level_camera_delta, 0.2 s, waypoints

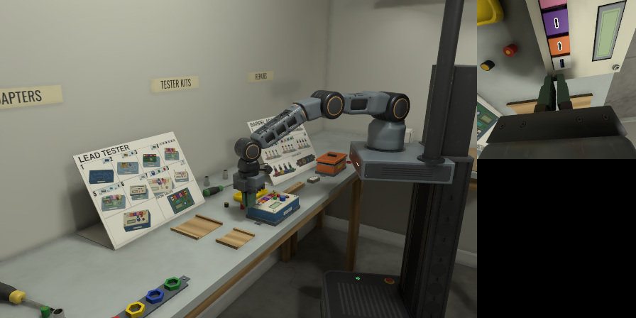R 35 479 1120, 3 100 0, 82 -3 -57, 7. Base. Camera 540, 0 28 96, 100 1 0

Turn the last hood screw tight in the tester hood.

R495501506502558501493 B500500500
